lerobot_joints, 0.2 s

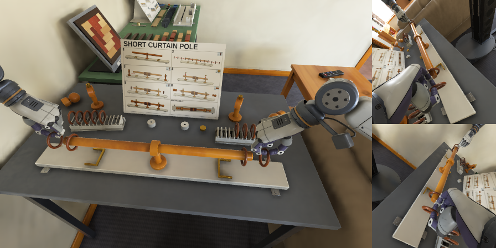R joints 60 57 -56 112 97 -79 -40, 452 -194 117, 0 -11 -99, 1 99 -11, 0, tips 18 36 106, 19 54 108, 7 45 63, -11 43 56, -22 41 51. L joints 71 79 -72 85 117 -87 -85, 455 461 117, -1 11 -99, 0 99 11, 0, tips 17 -36 106, 19 -54 108, 7 -45 62, -10 -43 56, -22 -42 51. Torso joints 627. Base. Camera 130 8 559, 69 7 -72, 10 -100 0
{"right_j1.pos": 59.6, "right_j2.pos": 57.1, "right_j3.pos": -56.5, "right_j4.pos": 112.4, "right_j5.pos": 97.5, "right_j6.pos": -78.8, "right_j7.pos": -40.2, "right_grip.pos": 0, "right_thumb_x.pos": 17.6, "right_thumb_y.pos": 36.3, "right_thumb_z.pos": 105.9, "right_index_x.pos": 18.8, "right_index_y.pos": 54.3, "right_index_z.pos": 107.6, "right_middle_x.pos": 6.8, "right_middle_y.pos": 44.6, "right_middle_z.pos": 62.8, "right_ring_x.pos": -10.5, "right_ring_y.pos": 43.2, "right_ring_z.pos": 55.7, "right_little_x.pos": -22.1, "right_little_y.pos": 41.4, "right_little_z.pos": 51.1, "left_j1.pos": 71.0, "left_j2.pos": 79.1, "left_j3.pos": -71.6, "left_j4.pos": 85.5, "left_j5.pos": 117.1, "left_j6.pos": -86.7, "left_j7.pos": -85.1, "left_grip.pos": 0, "left_thumb_x.pos": 17.4, "left_thumb_y.pos": -35.9, "left_thumb_z.pos": 105.9, "left_index_x.pos": 18.9, "left_index_y.pos": -53.9, "left_index_z.pos": 107.6, "left_middle_x.pos": 6.8, "left_middle_y.pos": -44.7, "left_middle_z.pos": 62.5, "left_ring_x.pos": -9.9, "left_ring_y.pos": -43.1, "left_ring_z.pos": 55.9, "left_little_x.pos": -21.5, "left_little_y.pos": -41.5, "left_little_z.pos": 51.3, "t1.pos": 627.2, "forward.pos": 0.0, "left.pos": 0.0, "turn_left.pos": 0.0}

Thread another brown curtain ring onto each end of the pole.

{"right_j1.pos": 60.8, "right_j2.pos": 54.2, "right_j3.pos": -58.1, "right_j4.pos": 112.6, "right_j5.pos": 95.8, "right_j6.pos": -78.2, "right_j7.pos": -37.2, "right_grip.pos": 0, "right_thumb_x.pos": 18.1, "right_thumb_y.pos": 41.3, "right_thumb_z.pos": 103.4, "right_index_x.pos": 19.9, "right_index_y.pos": 49.3, "right_index_z.pos": 105.1, "right_middle_x.pos": 6.8, "right_middle_y.pos": 44.6, "right_middle_z.pos": 62.8, "right_ring_x.pos": -10.8, "right_ring_y.pos": 43.5, "right_ring_z.pos": 55.5, "right_little_x.pos": -21.4, "right_little_y.pos": 40.6, "right_little_z.pos": 51.8, "left_j1.pos": 70.7, "left_j2.pos": 78.7, "left_j3.pos": -71.6, "left_j4.pos": 88.7, "left_j5.pos": 116.7, "left_j6.pos": -84.9, "left_j7.pos": -81.9, "left_grip.pos": 0, "left_thumb_x.pos": 18.2, "left_thumb_y.pos": -42.1, "left_thumb_z.pos": 103.1, "left_index_x.pos": 19.8, "left_index_y.pos": -48.3, "left_index_z.pos": 104.7, "left_middle_x.pos": 6.8, "left_middle_y.pos": -44.8, "left_middle_z.pos": 62.5, "left_ring_x.pos": -10.0, "left_ring_y.pos": -43.4, "left_ring_z.pos": 55.6, "left_little_x.pos": -21.2, "left_little_y.pos": -41.5, "left_little_z.pos": 51.3, "t1.pos": 628.1, "forward.pos": -0.1, "left.pos": 0.0, "turn_left.pos": 0.0}
